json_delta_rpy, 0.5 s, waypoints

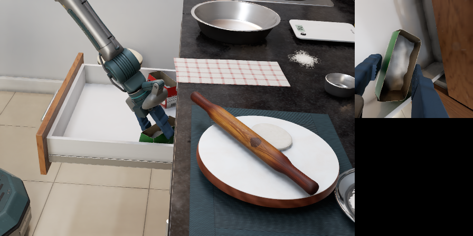R 811 -195 79, 54 1 -84, 70 -55 45, 70. Camera 830 -1340 845, 0 85 -53, 100 3 6

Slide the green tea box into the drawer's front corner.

{"arm": {"position": {"x": -96.7, "y": 8.3, "z": 23.3}, "rotation": {"roll": 1.0, "pitch": 0.2, "yaw": 16.7}, "grip": 0.73}}
